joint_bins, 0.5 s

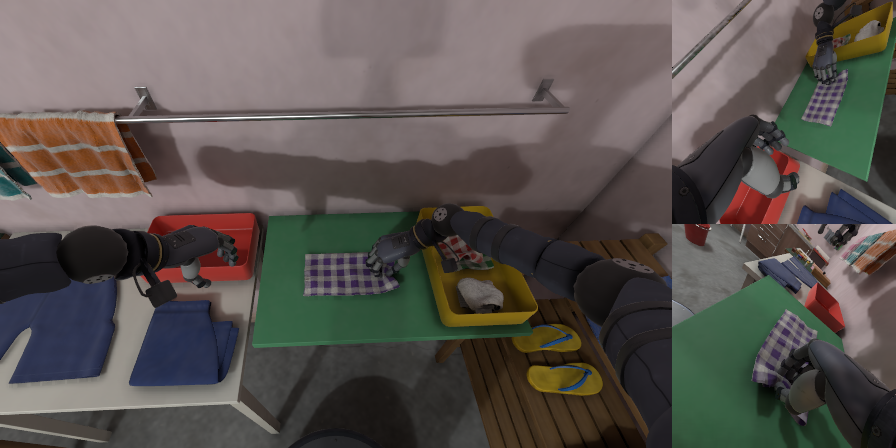R joints 56 30 -84 59 116 -53 -87, 542 -129 832, -1 7 -100, -5 100 7, 11, tips 16 38 120, 21 62 123, 4 67 123, -12 66 121, -27 68 109. L joints 97 74 -123 128 48 -30 37, 438 229 1013, 7 -5 -100, -80 60 -9, 43, tips 15 -18 124, 21 -76 125, 4 -76 125, -13 -76 122, -28 -79 109. Torso joints 819. Base. Head 0 50. Camera 127 0 1526, 64 0 -77, 0 -100 0

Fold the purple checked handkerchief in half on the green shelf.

120 125 140 117 141 121 109 1 128 131 128 128 124 127 128 124 129 128 124 128 128 124 128 128 128 128 128 128 128 128 116 128 128 128 128 128 128 128 128 128 128 128 128 128 128 128 128 128 128 128 128 128
